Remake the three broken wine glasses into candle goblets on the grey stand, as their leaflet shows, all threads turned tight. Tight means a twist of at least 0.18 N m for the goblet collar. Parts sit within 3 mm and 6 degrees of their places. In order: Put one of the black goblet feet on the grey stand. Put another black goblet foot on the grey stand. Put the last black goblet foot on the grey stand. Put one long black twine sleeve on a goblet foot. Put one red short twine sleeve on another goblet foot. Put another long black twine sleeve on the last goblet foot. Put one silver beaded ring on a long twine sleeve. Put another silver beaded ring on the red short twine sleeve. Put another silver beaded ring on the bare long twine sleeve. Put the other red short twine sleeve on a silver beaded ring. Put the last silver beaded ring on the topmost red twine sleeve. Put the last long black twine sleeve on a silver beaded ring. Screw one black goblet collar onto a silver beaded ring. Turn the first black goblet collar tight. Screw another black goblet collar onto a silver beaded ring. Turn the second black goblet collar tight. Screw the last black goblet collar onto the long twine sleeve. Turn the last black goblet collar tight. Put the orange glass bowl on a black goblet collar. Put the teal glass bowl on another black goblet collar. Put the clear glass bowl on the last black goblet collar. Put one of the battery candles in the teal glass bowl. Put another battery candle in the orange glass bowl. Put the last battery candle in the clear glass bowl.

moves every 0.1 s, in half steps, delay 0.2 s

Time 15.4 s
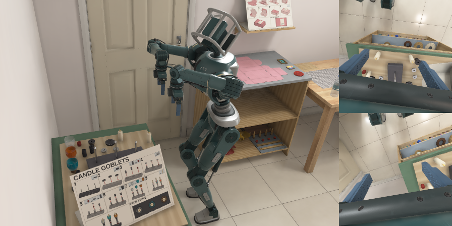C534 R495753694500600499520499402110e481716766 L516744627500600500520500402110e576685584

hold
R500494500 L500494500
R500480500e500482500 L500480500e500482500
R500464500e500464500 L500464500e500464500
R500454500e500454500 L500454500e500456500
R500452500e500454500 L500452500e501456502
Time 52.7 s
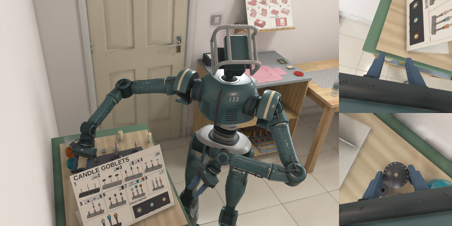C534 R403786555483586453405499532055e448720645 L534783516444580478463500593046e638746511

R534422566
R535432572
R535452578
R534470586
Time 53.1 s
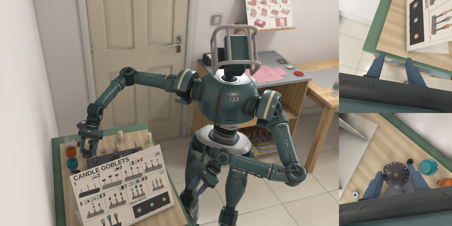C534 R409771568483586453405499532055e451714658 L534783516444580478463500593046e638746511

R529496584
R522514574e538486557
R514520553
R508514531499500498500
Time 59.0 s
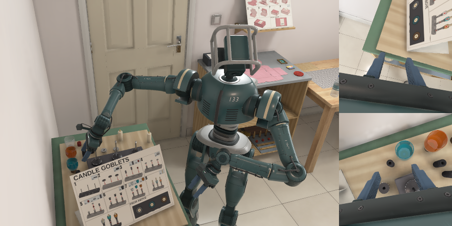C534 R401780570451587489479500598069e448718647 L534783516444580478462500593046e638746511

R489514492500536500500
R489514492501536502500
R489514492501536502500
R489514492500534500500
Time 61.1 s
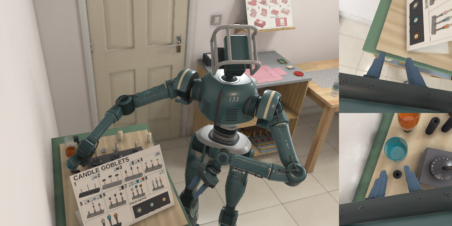C534 R393795564462587532566501575038e453730608 L534783516444580478462500593046e638746511

R502532499
R500520500
R500508500
hold
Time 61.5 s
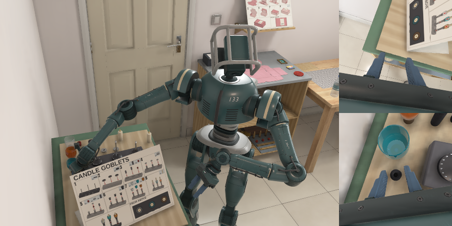C534 R393803564462587532566501575038e454733605 L534783516444580478462500593046e638746511

hold
R500500500500500500473
hold
hold
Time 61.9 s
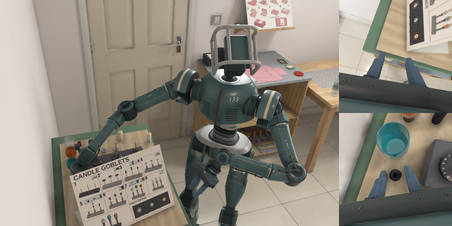C534 R393804564462587532566501575038e455734605 L534783516444580478462500593046e638746511

hold
hold
hold
hold
hold
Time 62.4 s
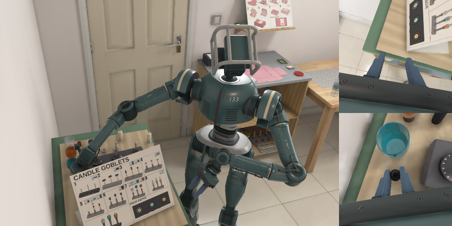C534 R393804564462587532566501575020e455734605 L534783516444580478462500593046e638746511

R502482499501496497500
R503466496501490497500
R506464495501480497500
R511472490499472498500
R513476489499468498500
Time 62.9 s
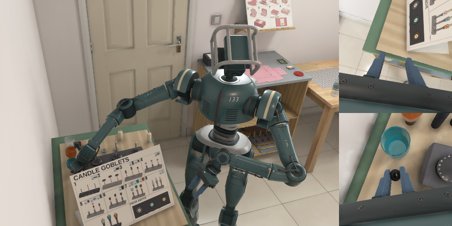C534 R393800563461587530561500579020e453732607 L534783516444580478462500593046e638746511

R513476489499466498500
R515474489499466498500
R515474489500466496500
R515476489500466496500
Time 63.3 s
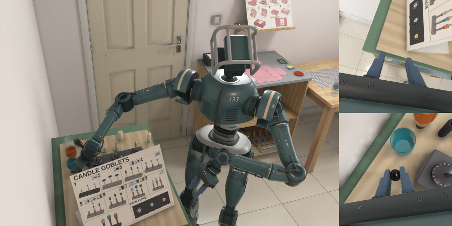C534 R396794561455587519540500592020e450729616 L534783516444580478463500593046e638746511

R515476489499466498500e491480528
R515476489499466498500
R515474489499466498500
R515474489501466497500
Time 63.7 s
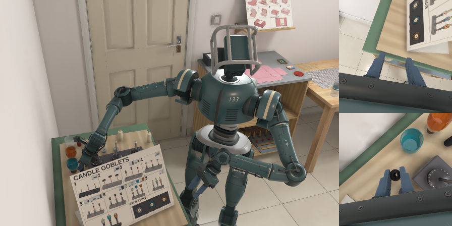C534 R400787558453588506511500599020e447724625 L534783516444580478462500593046e638746511

R515476489500466496500
R515476489500466496500
R515474489499466498500
R516474488499466498500
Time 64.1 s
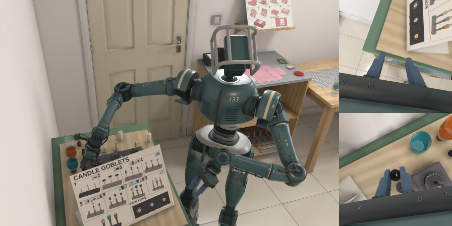C534 R403782556455589494484499599020e447721631 L534783516444580478462500593046e638746511

R517476490501468497500
R515478489501470497500
R514480491501472497500
R510484493499480498500
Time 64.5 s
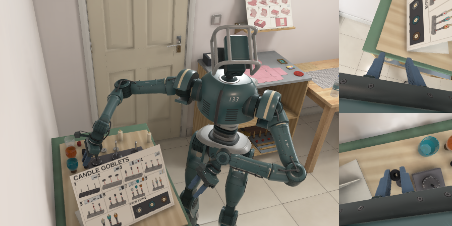C534 R407776553459590483460499592020e447719635 L534783516444580478462500593046e638746511

R506490495500488500500
hold
R500500500500498500500
hold
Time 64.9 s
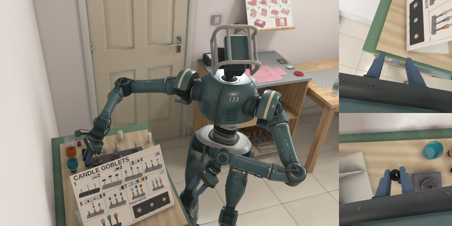C534 R409774552462590479451500587020e447718637 L534783516444580478462500593046e638746511

hold
hold
hold
B498497498
B494492494
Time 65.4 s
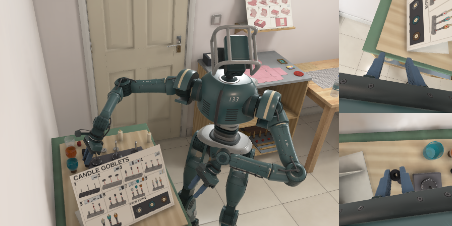C534 R409774552462590478450500587020e447718637 L534783516444580478462500593046e638746511

B489486490
B484481486
B481476482
B478473479
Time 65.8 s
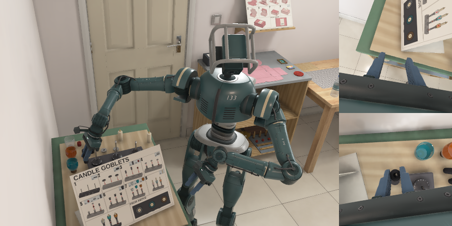C534 R405774561461590480452499588020e445718643 L530783522444580479465500594046e635746514

B476470477
B473467475
B472466474
B472465473
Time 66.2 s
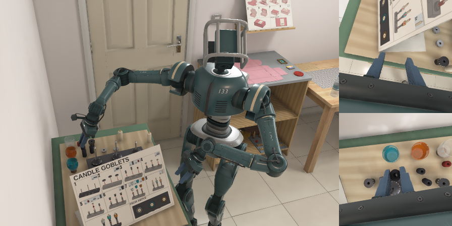C534 R395774587460590482458500591020e441718665 L517783540442580483471500596046e622746524

B473466474
B474468475
B475470477
B477472479
